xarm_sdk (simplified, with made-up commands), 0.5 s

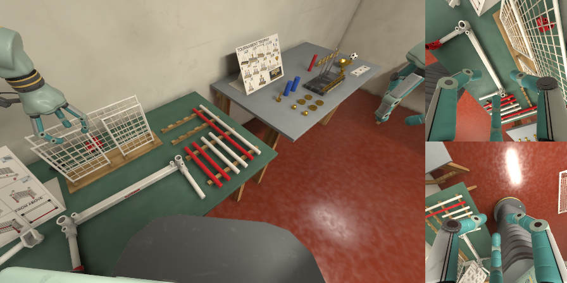R 405 -329 485, 0 0 -100, -99 10 0, 40, tips 0 -28 147, 25 14 147, -24 14 147. L 434 467 332, -1 0 -100, 71 70 -1, 58, tips 0 37 147, 32 -19 147, -33 -18 147. Base. Head 5 49. Camera 103 7 709, 65 6 -76, 9 -100 0
right.set_servo_cartesian([404.5, -329.2, 485.3, -179.9, -0.2, -95.8])
right.set_gripper_position(242)
right.move_thumb(0.0, -28.0, 146.6)
right.move_index(24.8, 14.4, 146.8)
right.move_middle(-24.2, 14.1, 146.8)
left.set_servo_cartesian([433.8, 466.7, 332.2, -179.4, -0.3, 134.7])
left.set_gripper_position(349)
left.move_thumb(0.0, 36.9, 146.6)
left.move_index(32.3, -18.6, 147.1)
left.move_middle(-32.6, -18.5, 147.0)
base.move(0.0, 0.0, 0.0)
head.move(4.9, 48.9)

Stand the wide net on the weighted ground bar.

right.set_servo_cartesian([404.7, -329.4, 485.1, -179.9, -0.3, -95.8])
right.set_gripper_position(244)
right.move_thumb(0.0, -27.8, 146.6)
right.move_index(25.1, 14.2, 146.8)
right.move_middle(-24.0, 14.1, 146.9)
left.set_servo_cartesian([514.3, 512.6, 311.7, -179.3, -0.3, 134.7])
left.set_gripper_position(333)
left.move_thumb(0.0, 36.7, 146.6)
left.move_index(31.7, -18.1, 147.1)
left.move_middle(-30.6, -17.5, 147.0)
